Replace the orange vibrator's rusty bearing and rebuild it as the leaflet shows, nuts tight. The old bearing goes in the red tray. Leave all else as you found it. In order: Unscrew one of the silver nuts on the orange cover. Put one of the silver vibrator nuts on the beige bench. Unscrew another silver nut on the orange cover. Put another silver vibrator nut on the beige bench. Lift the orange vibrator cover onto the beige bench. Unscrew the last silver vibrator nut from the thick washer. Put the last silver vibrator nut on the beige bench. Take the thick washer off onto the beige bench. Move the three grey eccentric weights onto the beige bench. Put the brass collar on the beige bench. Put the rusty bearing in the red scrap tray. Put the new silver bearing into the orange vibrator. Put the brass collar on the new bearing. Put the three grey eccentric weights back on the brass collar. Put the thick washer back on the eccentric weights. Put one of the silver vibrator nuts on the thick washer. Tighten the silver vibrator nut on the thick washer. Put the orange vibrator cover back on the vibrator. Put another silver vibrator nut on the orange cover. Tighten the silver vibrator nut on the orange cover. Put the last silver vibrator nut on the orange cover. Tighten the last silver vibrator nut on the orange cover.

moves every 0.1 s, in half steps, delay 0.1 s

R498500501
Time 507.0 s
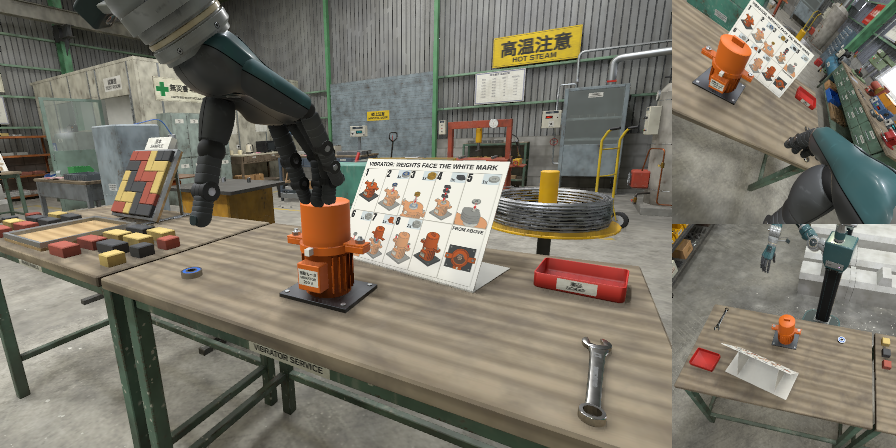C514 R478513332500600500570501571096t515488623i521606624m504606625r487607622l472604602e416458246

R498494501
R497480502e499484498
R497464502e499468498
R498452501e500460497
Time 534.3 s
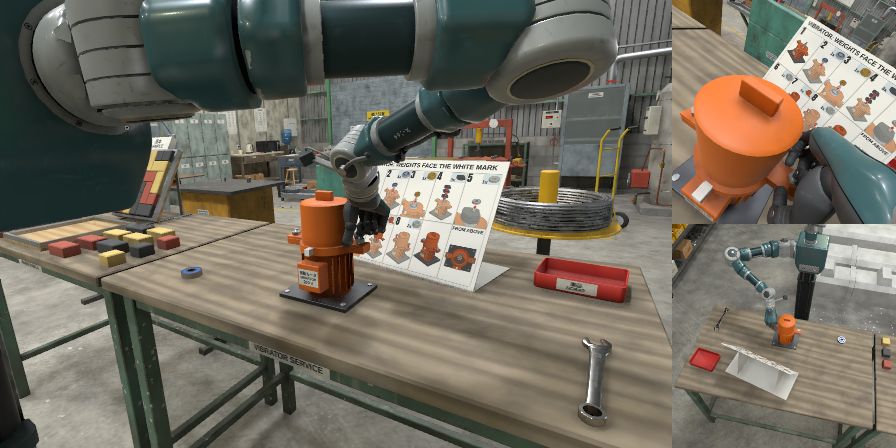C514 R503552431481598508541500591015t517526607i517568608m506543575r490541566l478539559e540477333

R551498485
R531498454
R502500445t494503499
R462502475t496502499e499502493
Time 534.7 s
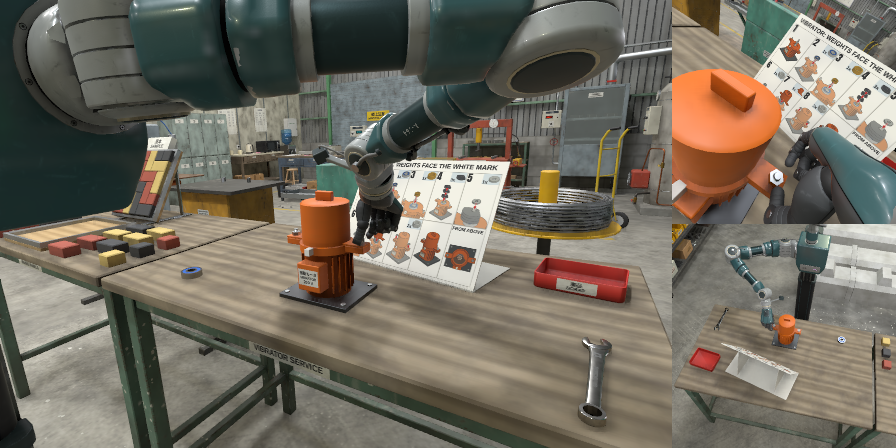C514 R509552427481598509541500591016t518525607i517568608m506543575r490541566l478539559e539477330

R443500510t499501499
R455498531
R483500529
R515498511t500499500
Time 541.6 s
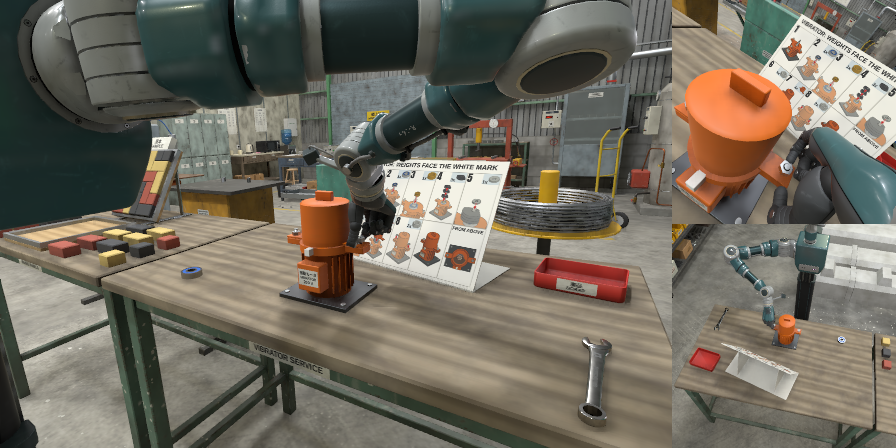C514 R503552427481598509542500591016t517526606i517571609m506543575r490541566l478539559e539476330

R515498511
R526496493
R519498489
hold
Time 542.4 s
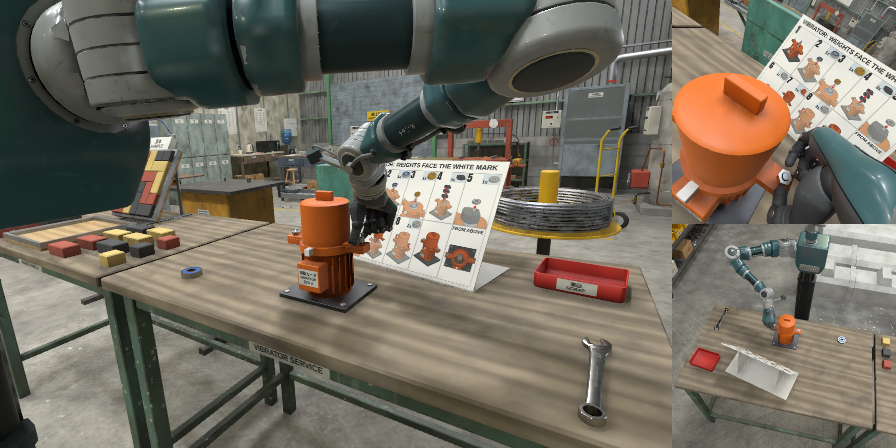C514 R506552429481598509542500591015t517526607i517568608m506543575r490541566l478539559e539476331

R497500500500490500500
R498500501500484500500
R498502501500480500500
R498500501502482499500
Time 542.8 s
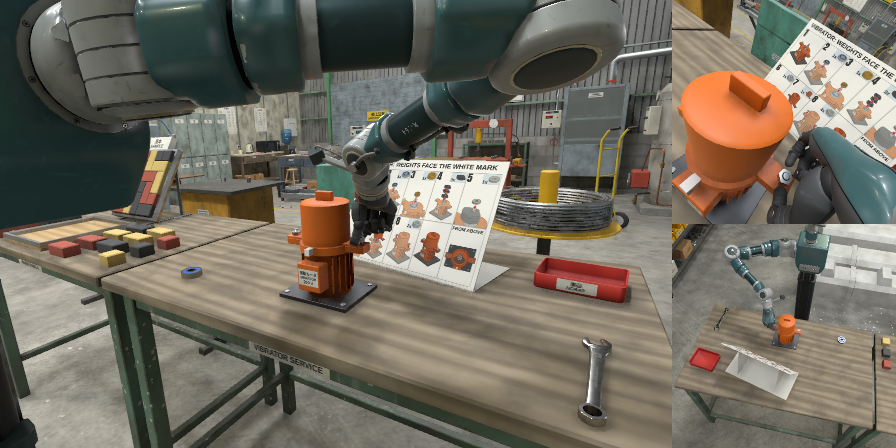C514 R506552429480598507534500594015t517526607i517568608m506543575r490541566l478539559e539476331

R496500501500488500500
R497500500500494500500
hold
hold
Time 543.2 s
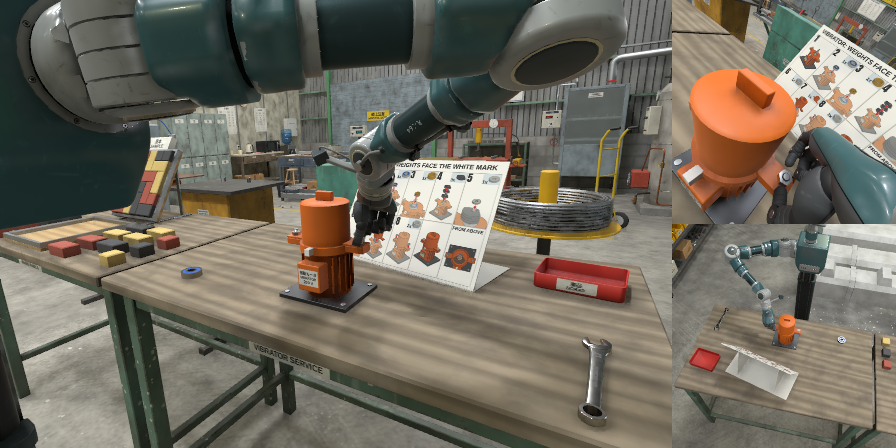C514 R506552429480598505526500597015t517526607i517568608m506543575r490541566l478539559e539475331

Rt500502500i500497500
Rt500505500i500495500
hold
Ri501495500
Rt500497500i501495500
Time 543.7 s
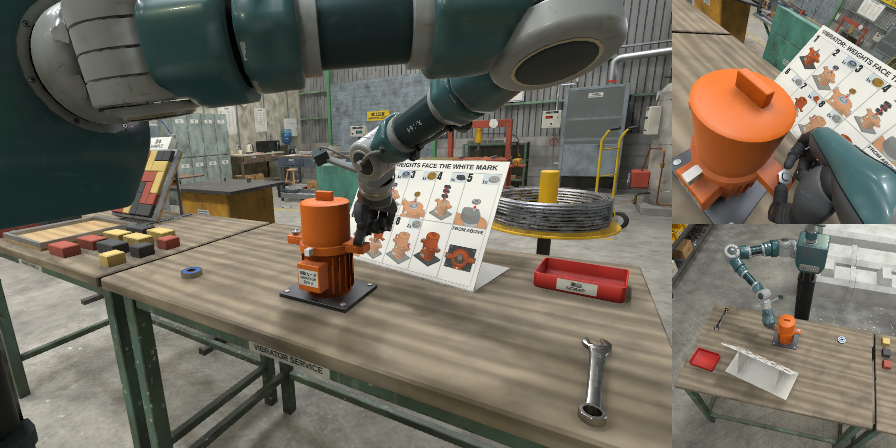C514 R507552429480598506526500597009t517529607i518564608m506543575r490541566l478539559e539475331

Ri501495500
Ri500495500
Rt500500499i500499500
Rt500505498i500497498m500500499r500500499l500500499
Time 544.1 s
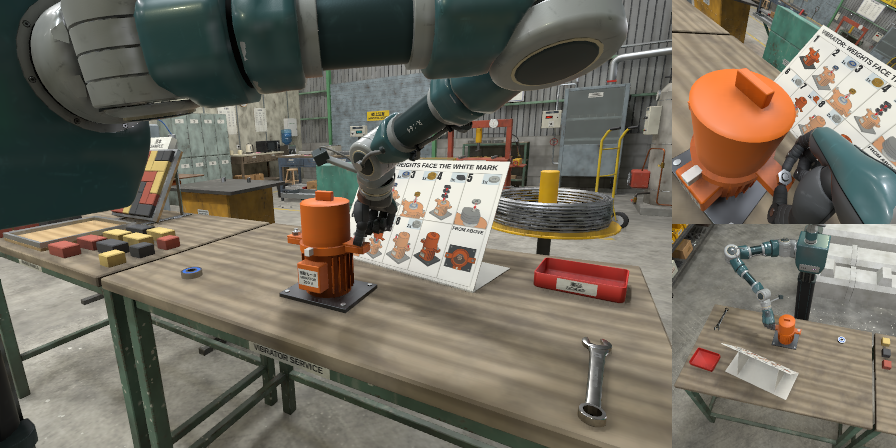C514 R507552429480598506526500597009t517527607i518559608m507543575r490541566l478539559e539475331

Rt501509497i502494496m500500497r500500497l501500497
Rt501510497i502491495
Rm500500497r500500497l501501497
Rt500509497i501489495m500500497r500500497
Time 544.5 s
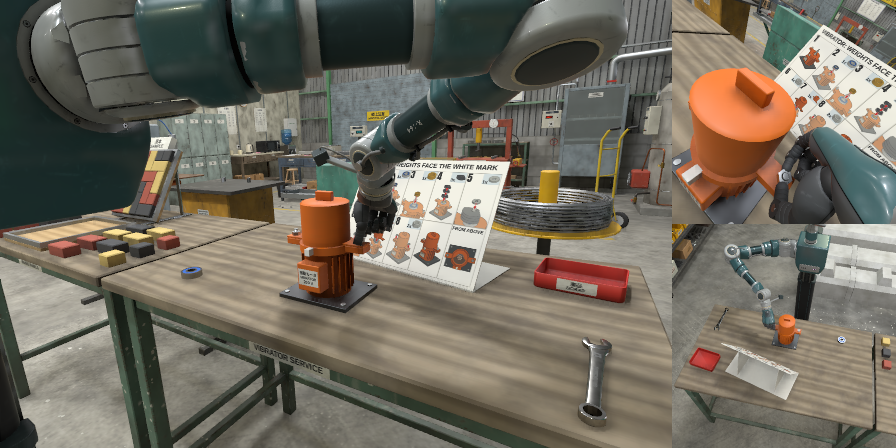C514 R507552429480598506526500597005t518531606i519558608m507543572r490540563l479539557e539475331

R496496501t501509496m500500497l500500498
R496494501m500500497r500500497l500500498
Rm500500497l500500498
R497494500
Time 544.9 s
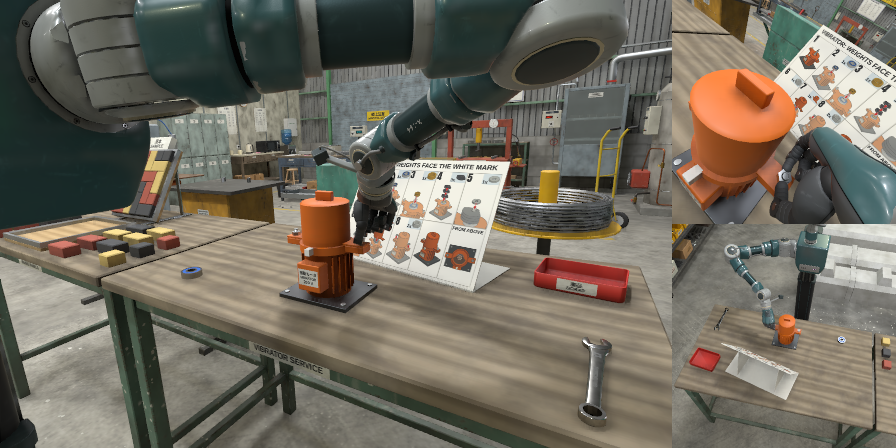C514 R507552429480598505526500597004t518532607i518558608m507543568r490540560l479540554e539475331

Rm500500497r500501498l500501498
R496494501
R496490501
R497490500m500501498r499501499l500501499
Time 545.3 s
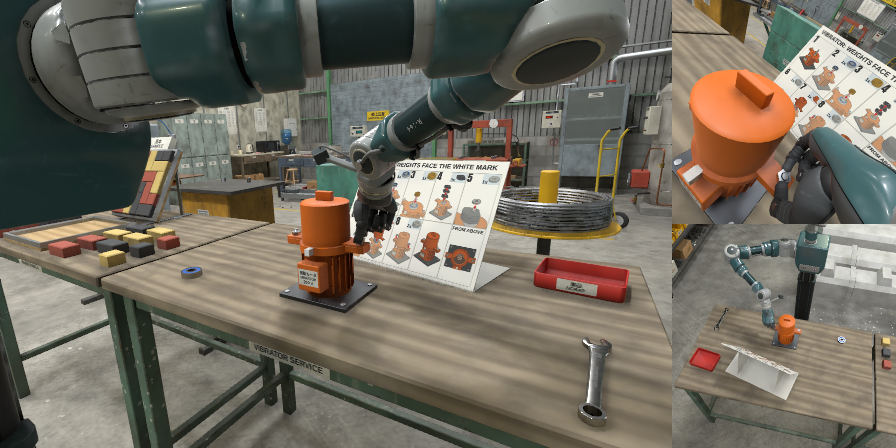C514 R507551429480598506526500597004t518532607i518558609m507543565r490541557l478541552e539474331

R497488500
R496484498
R496484498t500508495m500501499r500501499
R496488498
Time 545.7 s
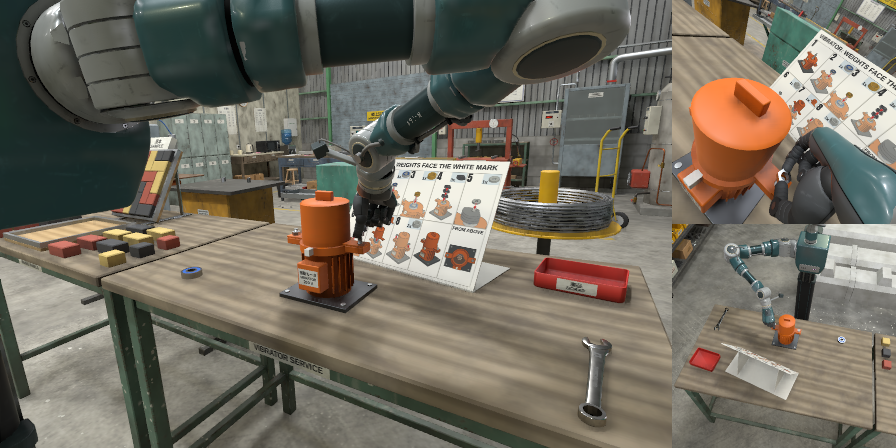C514 R506549429480598506526500597004t518532607i518558609m507544563r490542557l478542551e539473330

hold
hold
hold
R502492496500502500500
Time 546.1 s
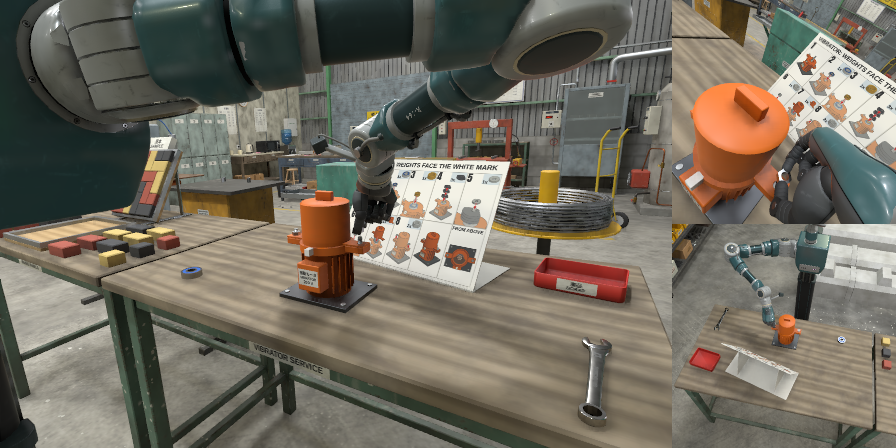C514 R506547429480598506526500597005t518532607i518558609m507545562r490543556l478542551e539473330

R508484493500508500500e498492489
R524488485500522500500e497496479
R543502476500536500500
R556520467500556500500
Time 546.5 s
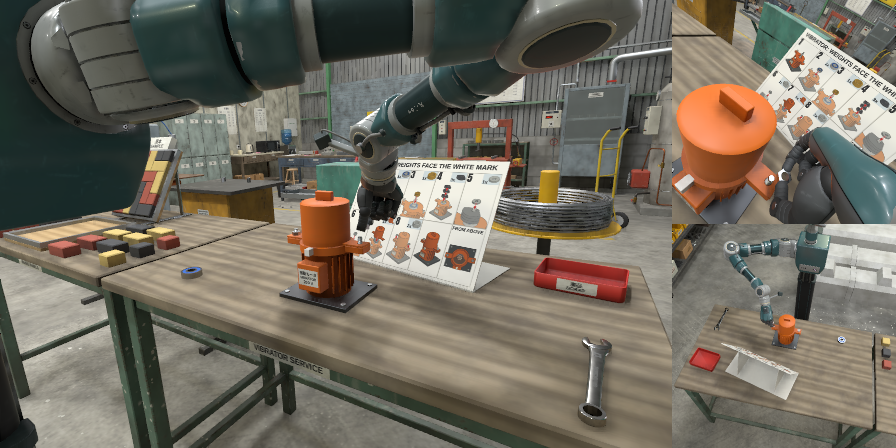C514 R510545427481598508537500593005t518532607i518558609m507545562r490543556l478542551e539472327

R559534464500572500500
R553540464499580498500
R545540460499584498500
R533540455499586498500e504518523
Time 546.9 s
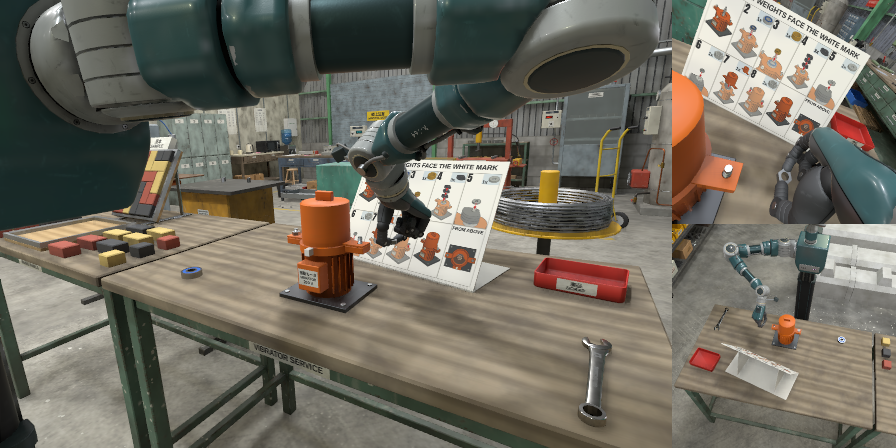C514 R523552419487598516578501562005t518532607i518558609m507545562r490543556l478542551e539477322

R524540452500586500500e503516534
R512542447499584498500
R504542444499586498500
R493540440499586498500
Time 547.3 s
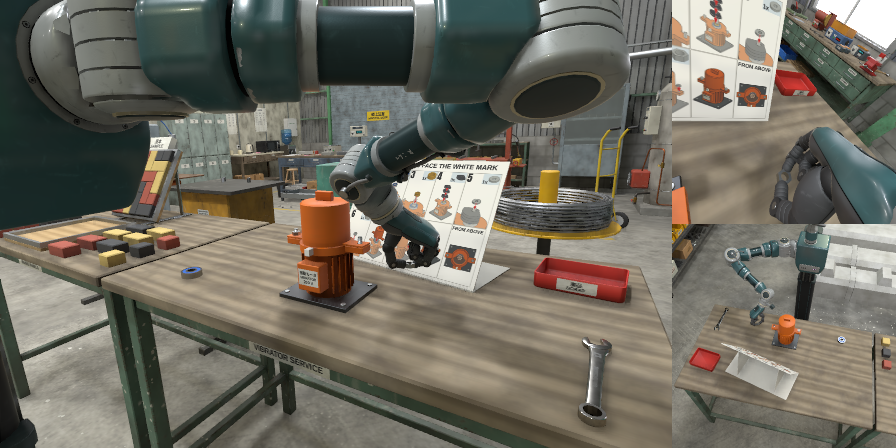C514 R528561409498598521600501505005t518532607i518558609m507545562r490543556l478542551e539482329

R483540438499584498500
R479546436497582500500
R479552436497578500500
R482558446497564500500
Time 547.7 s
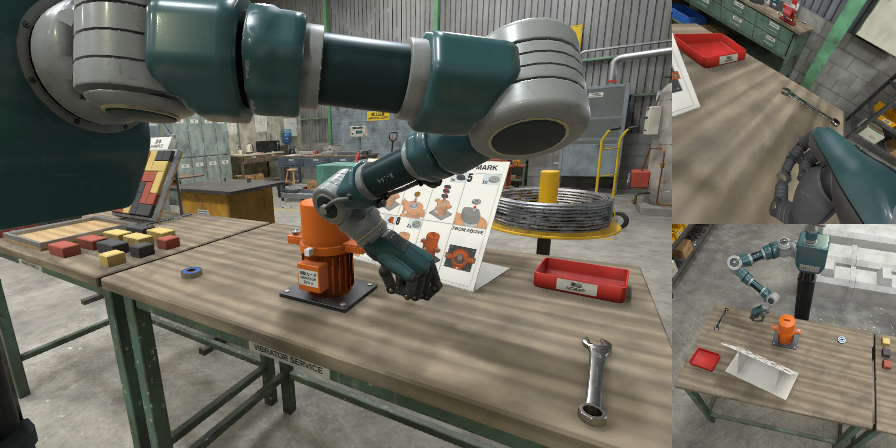C514 R526570396511598518585500447004t518532607i518558609m507545562r490543556l478542551e539490337

R484560461500546500500e492534518
R490550480500524500500
R495532494
R496516498
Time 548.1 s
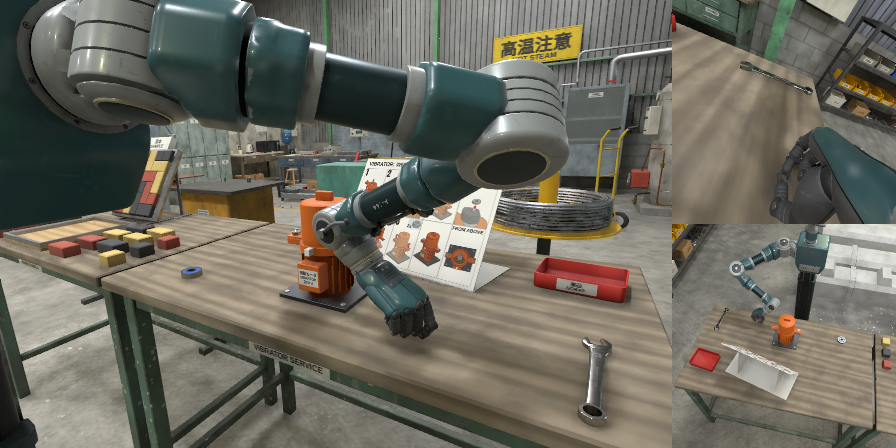C514 R524582389516598514566500425004t518532607i518558609m507545562r490543556l478542551e537497341

hold
hold
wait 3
R498498501
hold
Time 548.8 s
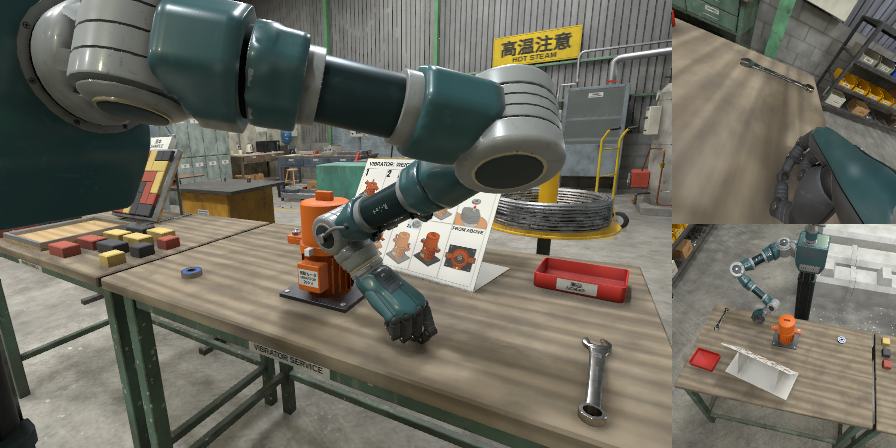C514 R524583389515598514567500425004t518532607i518558609m507545562r490543556l478542551e537498341

hold
R497498500
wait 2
R497500500
R497504500
R497506500
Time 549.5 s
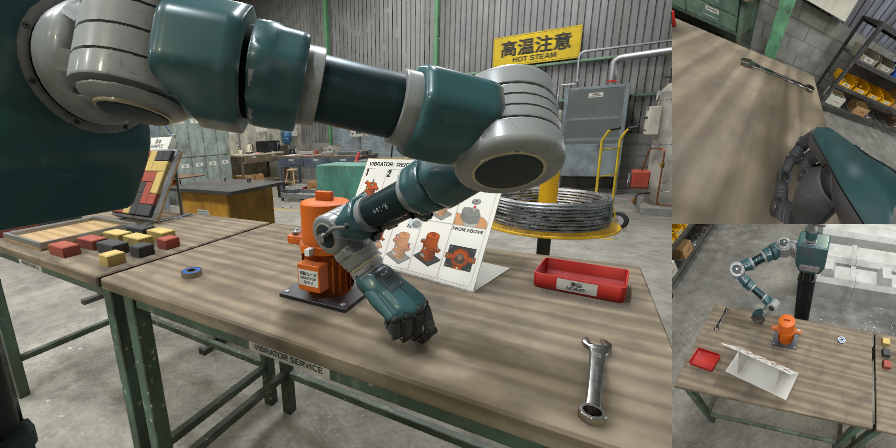C514 R524583389515598514567500425004t518532607i518558609m507545562r490543556l478542551e537498341

R497506500
R497504500
R497498500
hold
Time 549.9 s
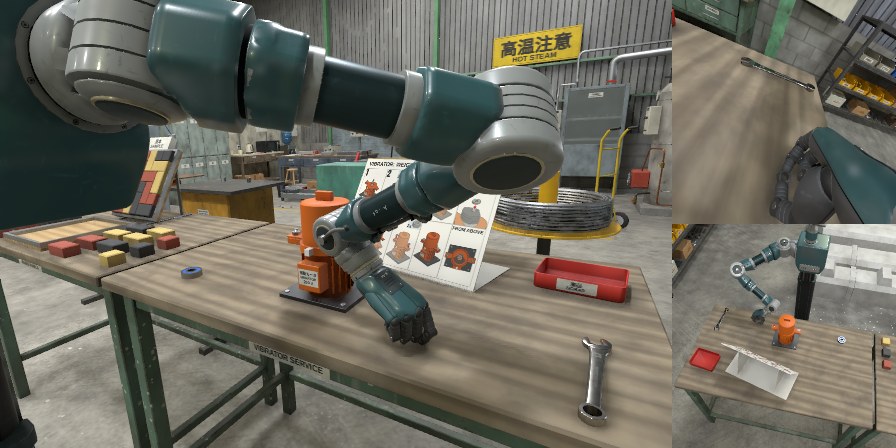C514 R524584389516598514567500425004t518532607i518558608m507545562r490543556l478542551e537499342

Rt499508495
hold
hold
hold
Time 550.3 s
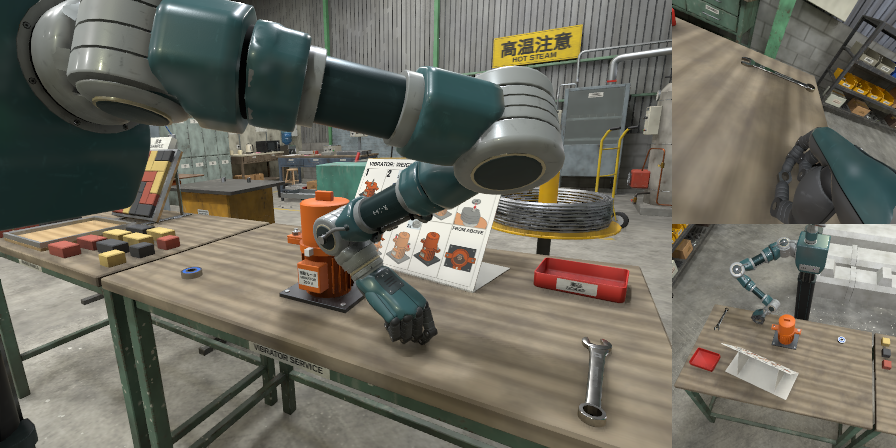C514 R524584389515598514567500425004t517532607i518558609m507545562r490543556l478542551e537499342

Rt500506496i502491495
Rt500502498i501496498
Rt500499500i499500500
Rt500498500i500501500
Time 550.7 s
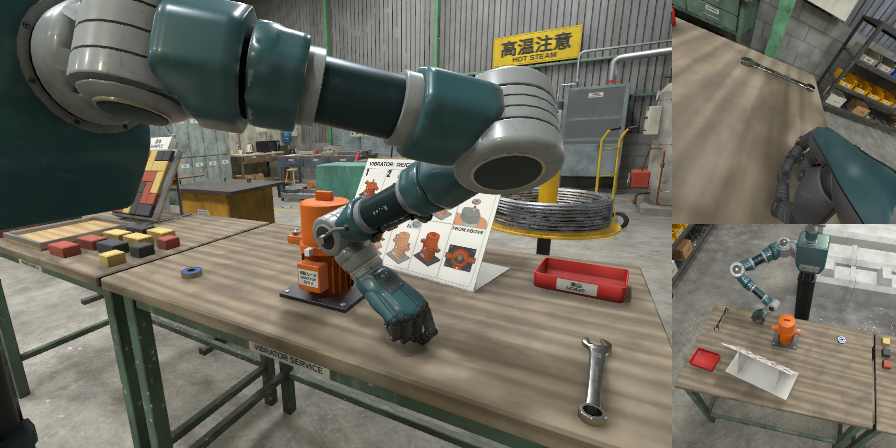C514 R524583389515598514567500425005t517532606i518559609m507545562r490543556l478542551e537499342

Rt500498501i500501500
Rt500498500i500502500
Rt500495501i499506499m500500501r500500501l500500501
Rt500492500i499509498m500499505r500500503l501498503
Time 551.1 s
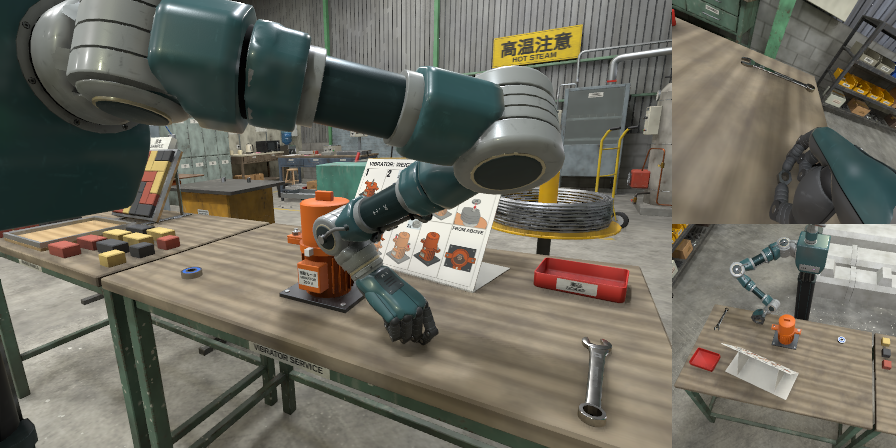C514 R524583389515598514567500425009t517529607i518562609m507545562r490543556l478542551e537499342

Ri499507499m500498507r500499503l501497504
Rt500495500i500502500m500498508r500498507l500499504
Rt500499499m500500506l500499502
R496490498t500501499m500500504r500500504l500500502
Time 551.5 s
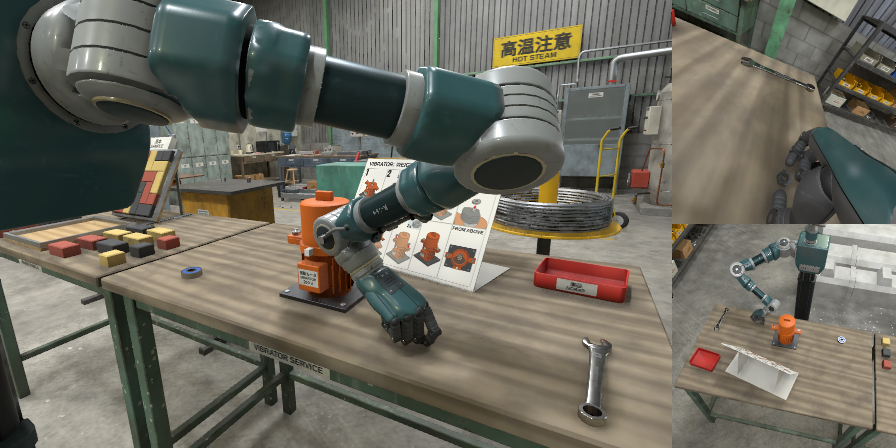C514 R524583389515598514567500425019t517522607i517569608m507543571r490541562l478540555e537499342

R496476498t500502500r500500502
R490452501500504500500t501503500m500500501r500500502l501500502
R479432503500508500500
R454424505500512500500t500502500l500500502e504464526
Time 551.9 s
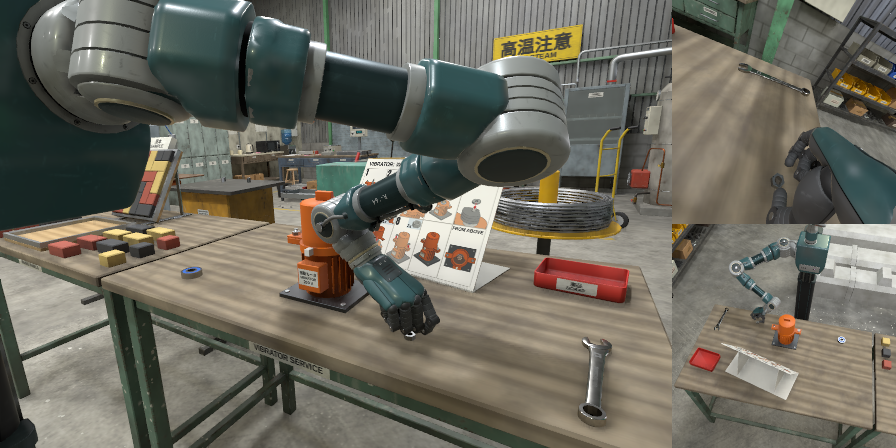C514 R523576389516598514565500424016t517524606i517568608m507543574r490541565l479539558e537497341

R433424511500518500500l500500502e500450558
R415430516500524500500e493442583
R407438515498528501500e482442595
R401446515498530501500m500500501e472442602
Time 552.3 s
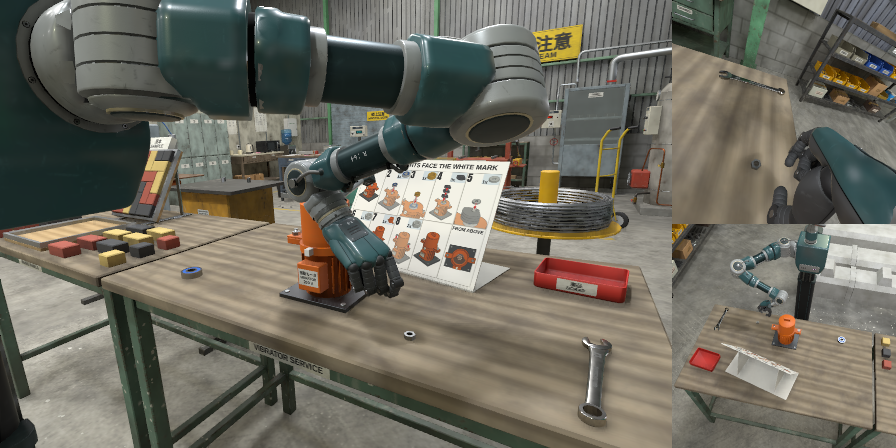C514 R509561391517598512554501416015t517526606i517568608m507543574r490541566l478539560e537487351

R400450516498532501500
R401450520498534501500
R406450529498534501500
R414448541500536500500
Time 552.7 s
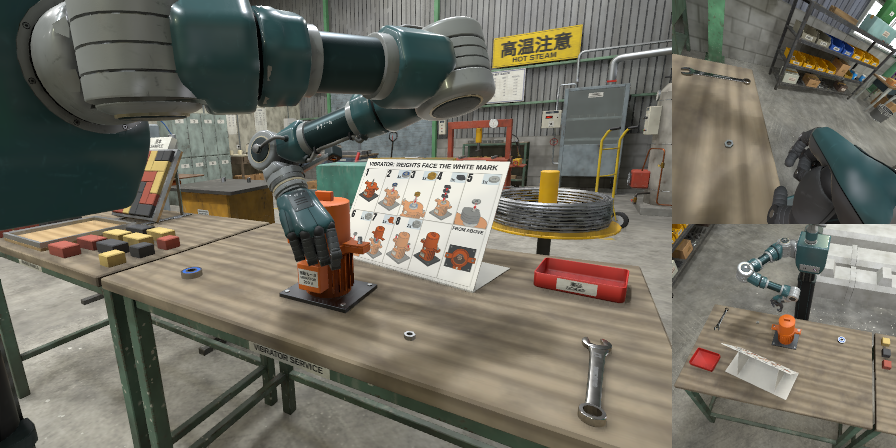C514 R489550395520598507533500406015t517526606i517568608m507543575r490541566l478539560e532480371

R421446553500538500500e435384584
R433446566498538501500e436380572
R446442582500538500500
R462448584500536503500e459470536
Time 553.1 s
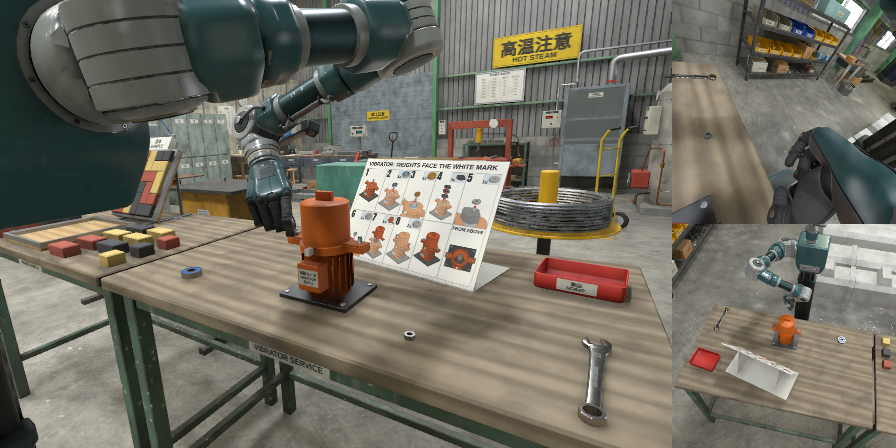C514 R474539408521598501507499400015t517526606i517568608m507543575r490541566l478539560e520464387

R477450592501534502500e455460534
R485454598501534502500e455472534
R489458600501532502500e458490534
R495472600502528499500e455508540
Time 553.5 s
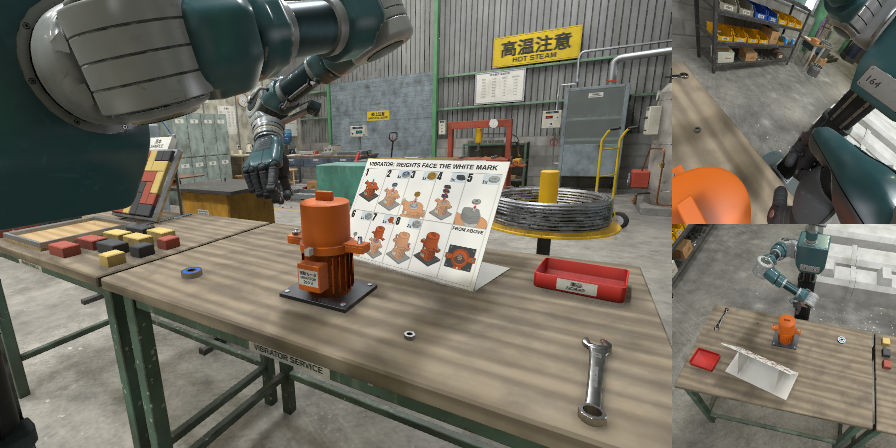C514 R470528427520598495481499402015t517526606i517568608m507543575r490541566l478539560e510458395

R495494597502526499500
R494528585502522499500
R496558565502518499500
R497576540502514499500
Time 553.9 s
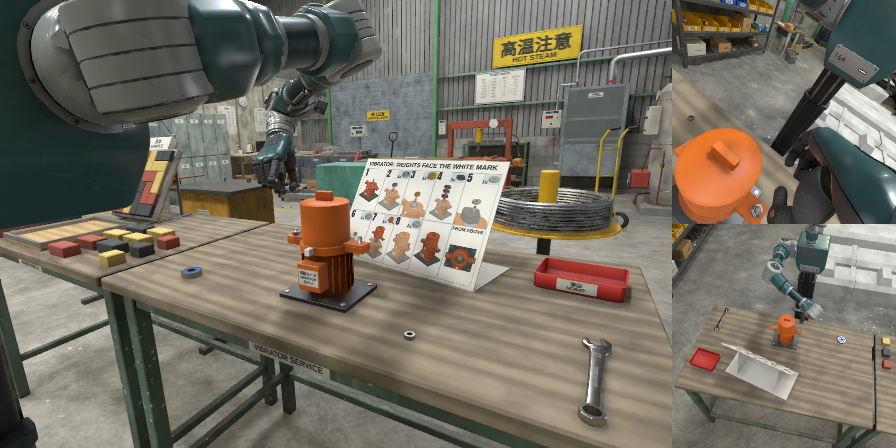C514 R470530447519598492464499407015t517526606i517568608m507543575r490541566l478539560e501462404

R497580521502508499500
R498564507502504499500
R498540501
R499520498
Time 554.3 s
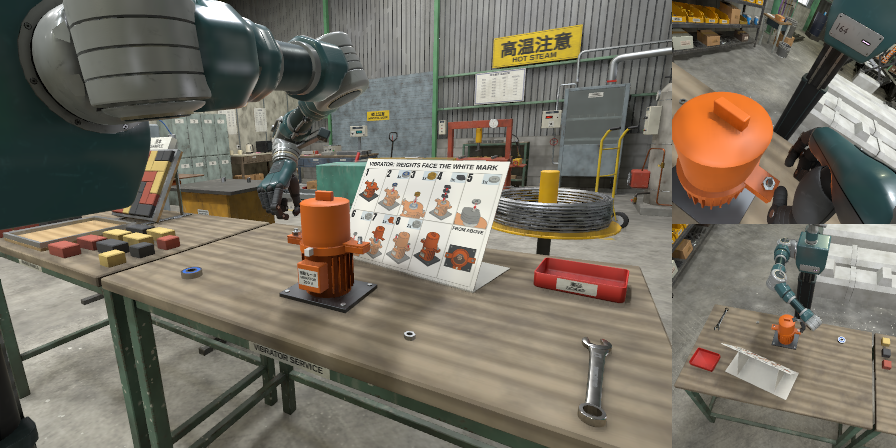C514 R470544451519598491458499409015t517526606i517568608m507543575r490541566l478539560e496473409

Re502512499
hold
hold
hold
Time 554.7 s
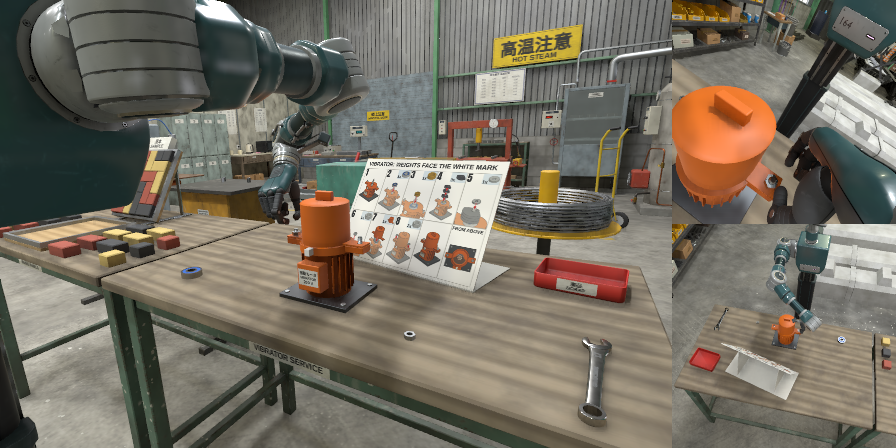C514 R470546451519598491458500409015t517526606i517568608m507543575r490541566l478539560e496475409

hold
R502506496500506500500
R509514492500514500500
R516524488500524500500
R521528487500530500500
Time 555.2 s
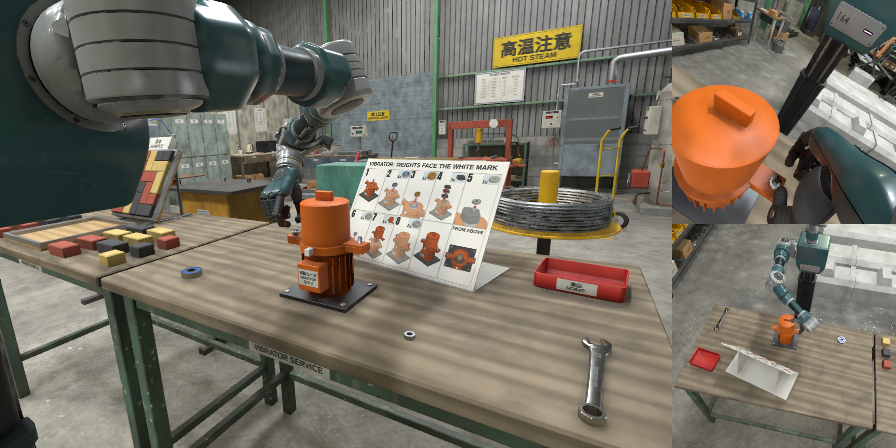C514 R471548450518598490452500412015t517526606i517568608m507543575r490541566l478539560e497476408

R518524487500528500500
R511518488500520500500
R494508481500510500500
R477502480
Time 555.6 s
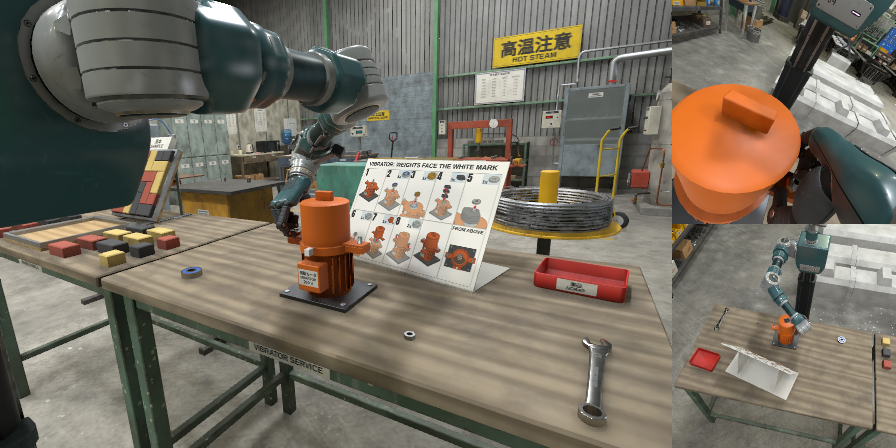C514 R475553448516598487437500422015t517526606i517568608m507543575r490541566l478539560e503479404

R460498500
R456500528
R477500550501500502500
R508500552
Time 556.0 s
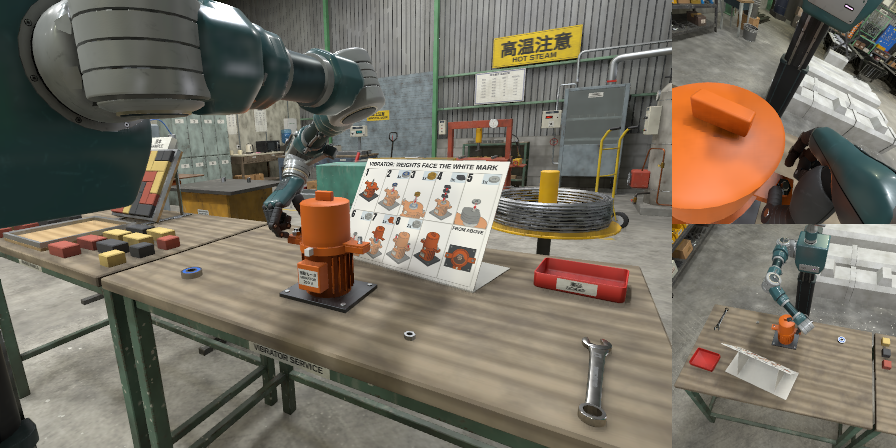C514 R470553449516598487436500423017t522524608i517568608m507543575r490541566l478539560e501479405

R539500517t496502499
R549498473t499500500
R521498448502496499500
R485500447502492499500t501500500i501496499
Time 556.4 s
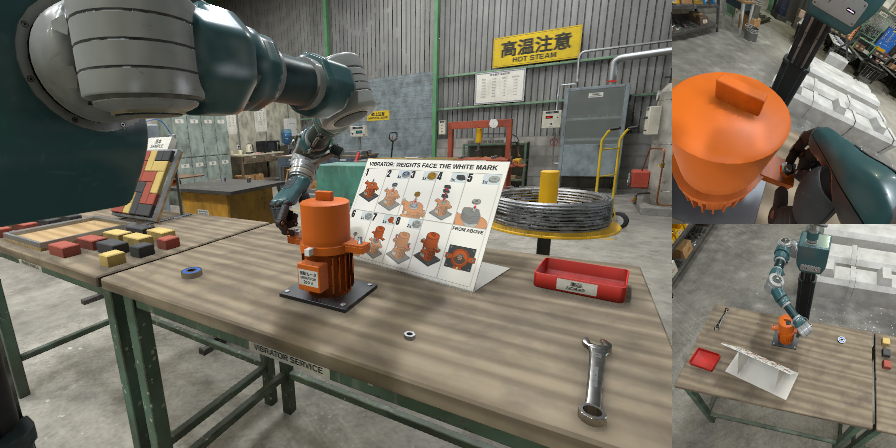C514 R475552451516598487437500422016t516526606i517571608m507543575r490541566l478539560e500481407

R452500481t501500500
R448498522
R474498549498496501500
R505500551498490501500
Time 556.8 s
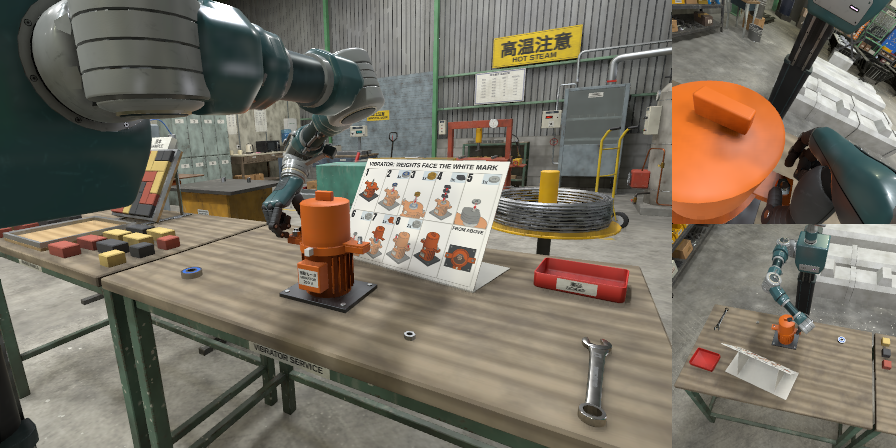C514 R470552450517598488439501421017t521523608i518568608m507543575r490541566l478539560e501479405

R539500517t497502499
R550498475t499501499
R526498448502496499500
R490498445502492499500t501500500
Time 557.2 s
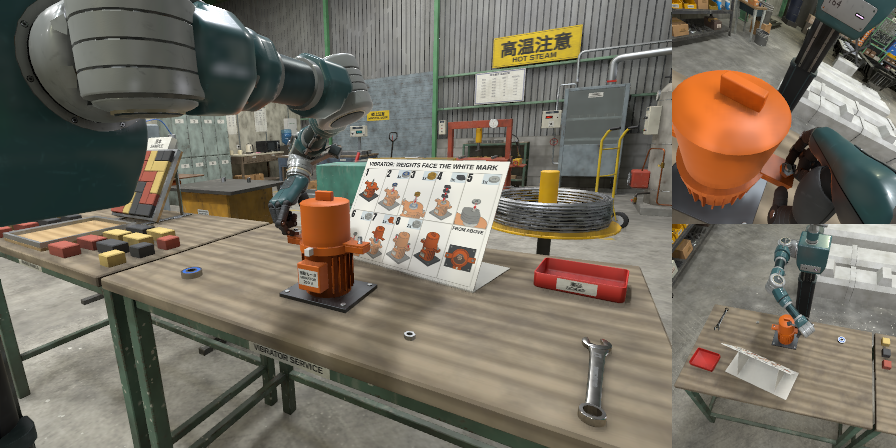C514 R475552451517598488443500418015t517526606i517570608m507543575r490541566l478539560e498481407

R453498477i500499500
R445498519
R471500549498496501500e447532531
R502502554498492501500t495502499e450542525
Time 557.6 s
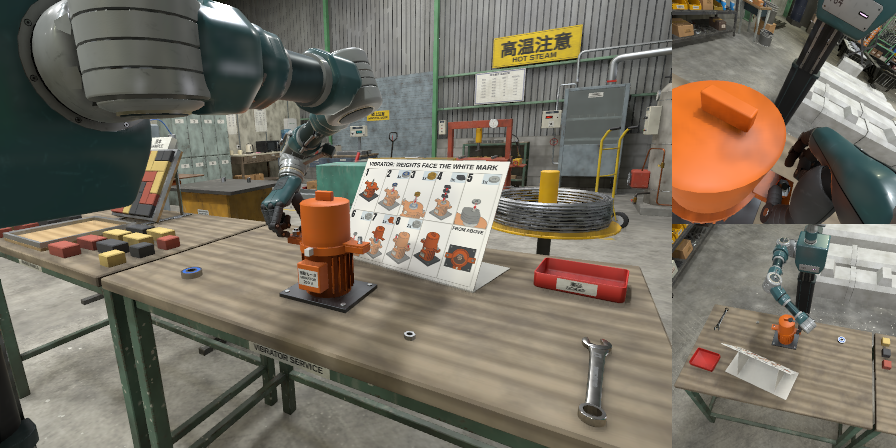C514 R470552449518598489445501416017t523523608i517568608m507543575r490541566l478539560e500479406

R536502519t496502499e490524506
R551498479500496500500
R529498448502494499500t499500500
R495500443502492499500
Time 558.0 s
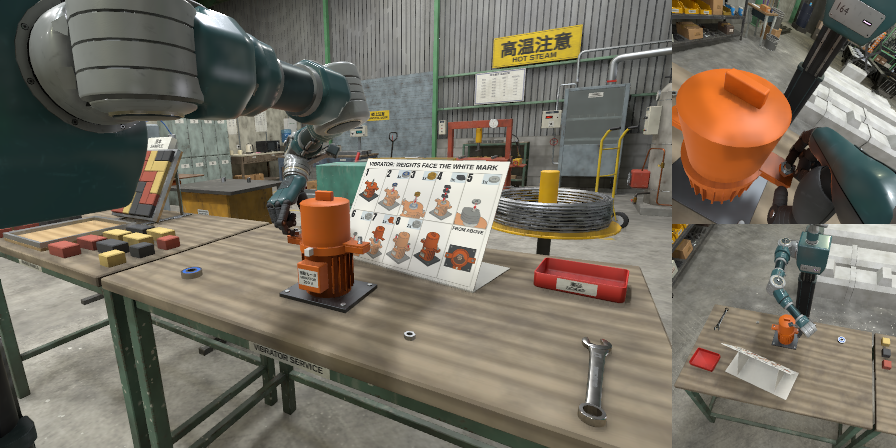C514 R475552452518598489449500414016t517526606i517571609m507543575r490541566l478539560e498484408

R456500474
R444498515
R467498545498496501500
R497500554500492503500t495502499
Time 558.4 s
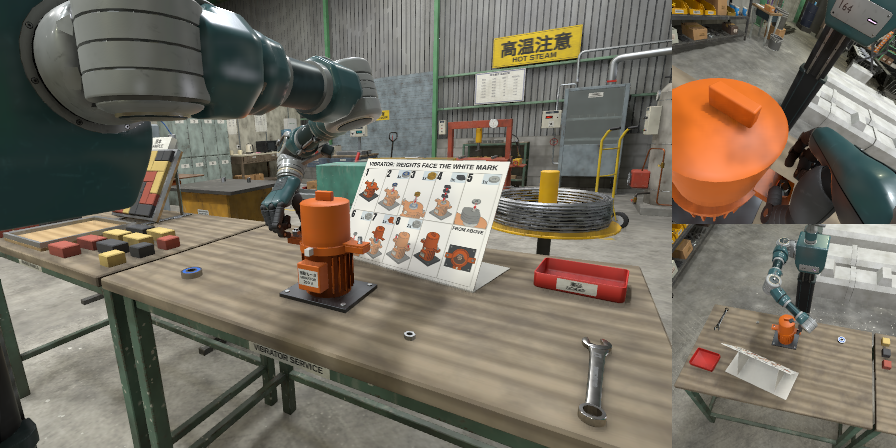C514 R470552449519598490451500413017t523523608i517568608m507543575r490541566l478539560e500482406

R534500523t497502499
R553498488502496499500
R538498467502494499500t499500500
R512500468502492499500
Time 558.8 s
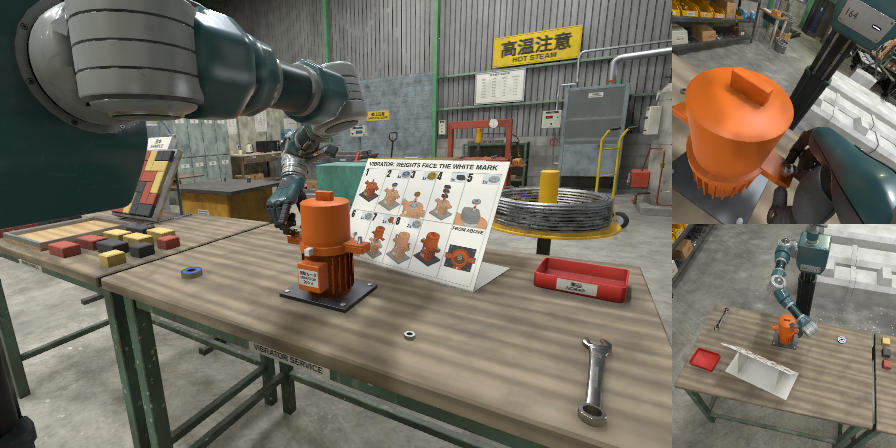C514 R475552452519598491456500410016t517526606i517571609m507543575r490541566l478539560e497483408

R481500485
R467498502
R474498507
hold
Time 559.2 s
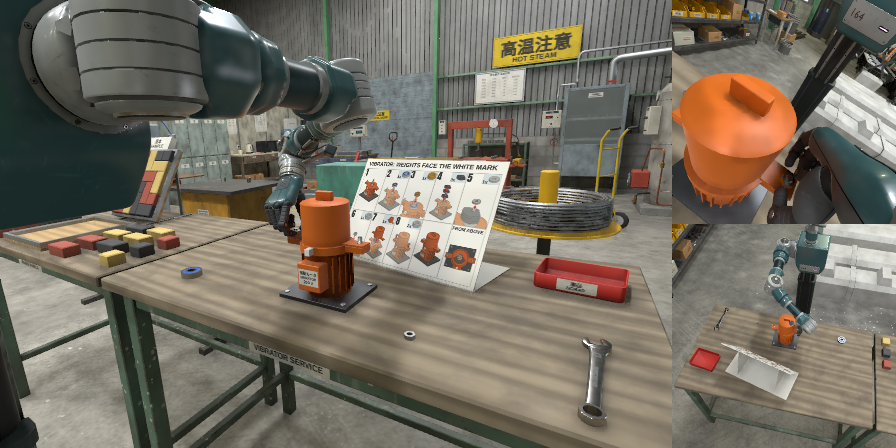C514 R472552450519598492458500409015t517526606i517568608m507543575r490541566l478539560e499482407

hold
hold
hold
hold
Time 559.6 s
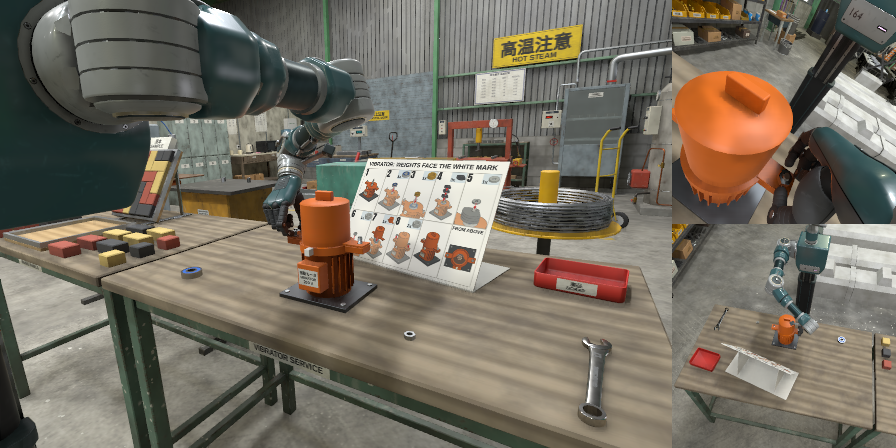C514 R472552450519598492458500409015t517526606i517568608m507543575r490541566l478539560e498482407

hold
R497500497
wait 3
R505500496
R510500494
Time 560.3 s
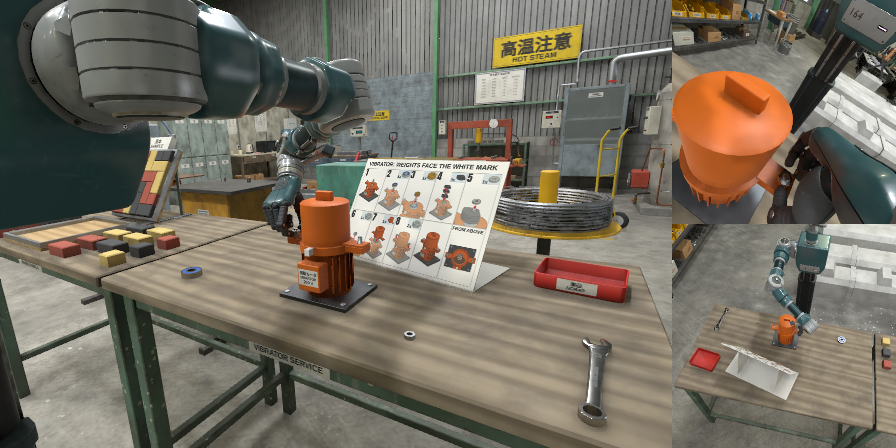C514 R472552450519598492458500409015t517526606i517568608m507543575r490541566l478539560e499482407

R515498492
R512498489
R501498480
R487498476
